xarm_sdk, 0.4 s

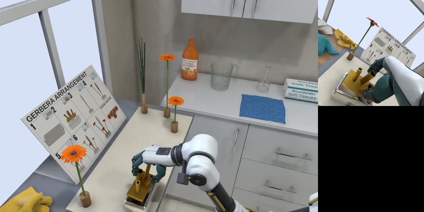R 535 -260 120, 36 3 -93, 93 -4 36, 44, tips 15 17 124, 24 76 126, 6 76 125, -10 42 56, -22 41 51. Base. Camera 319 241 759, 26 -78 -57, -95 -32 0
arm.set_servo_cartesian([535.5, -259.7, 120.0, 159.1, -2.6, 88.3])
arm.set_gripper_position(389)
arm.move_thumb(15.1, 17.1, 124.4)
arm.move_index(24.5, 75.9, 125.5)
arm.move_middle(6.0, 76.3, 125.4)
arm.move_ring(-10.3, 42.2, 56.1)
arm.move_little(-21.8, 41.3, 51.2)
base.move(0.0, 0.0, 0.0)

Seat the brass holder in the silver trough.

arm.set_servo_cartesian([535.6, -260.1, 113.3, 159.1, -2.7, 88.8])
arm.set_gripper_position(258)
arm.move_thumb(16.3, 36.3, 120.5)
arm.move_index(23.1, 67.2, 124.1)
arm.move_middle(6.1, 67.5, 123.0)
arm.move_ring(-10.5, 42.4, 55.8)
arm.move_little(-21.2, 40.8, 51.6)
base.move(0.1, -0.1, 0.0)
